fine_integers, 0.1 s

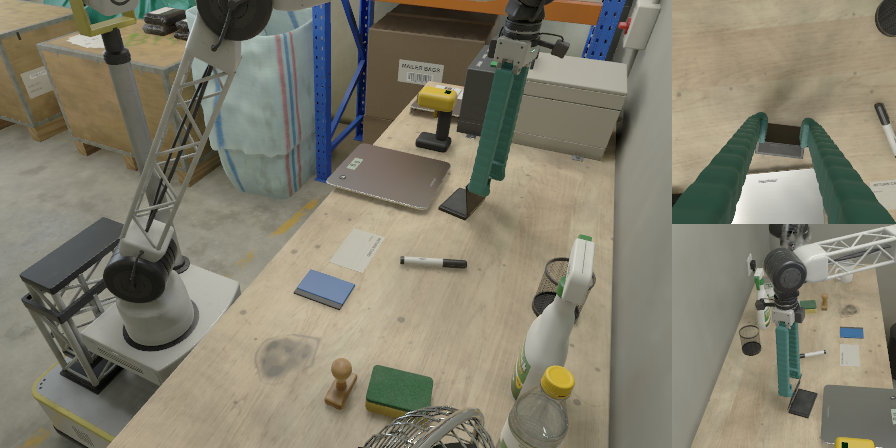R 807 381 100, 0 0 -100, -22 -98 0, 58. Camera 889 -583 665, -34 71 -61, 90 43 0
80660,38074,9971,31211,-3481,59,5765

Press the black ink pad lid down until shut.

78842,38431,9148,31227,-3468,11,5763
